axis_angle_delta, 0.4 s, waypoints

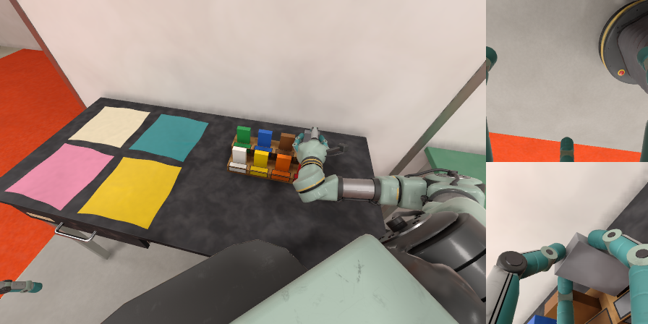R 460 -505 970, 73 -67 -9, -11 2 -99, 36, tips 0 -10 147, 31 15 149, -31 15 149. L 378 379 952, 0 0 -100, 0 -100 0, 142, tips 0 82 147, 71 -41 147, -71 -41 147. Base. Head -28 49. Camera 93 -37 1449, 58 -31 -75, -48 -88 0

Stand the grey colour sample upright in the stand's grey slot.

right position: 0.1 0.1 -0.3; rotation: -0.71 -0.63 0.31 1.6; gripper: 2.1; thumb: 0.0 0.0 0.0; index: -1.1 -0.2 -0.2; middle: 1.0 -0.3 -0.2
left position: 0.0 0.0 0.0
base: 0.0 0.0 0.0
